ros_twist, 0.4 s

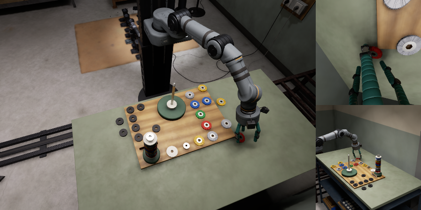R 801 195 44, 32 16 -93, -75 -56 -36, 81. Base. Camera 1012 -372 914, -53 19 -83, 33 94 0

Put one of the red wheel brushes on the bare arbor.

twist: {linear: {x: 0.001, y: -0.001, z: -0.017}, angular: {x: 0.00, y: 0.00, z: 0.00}}
gripper: {position: 0.081}
cmd_vel: {linear: {x: 0.000, y: 0.000}, angular: {z: 0.000}}
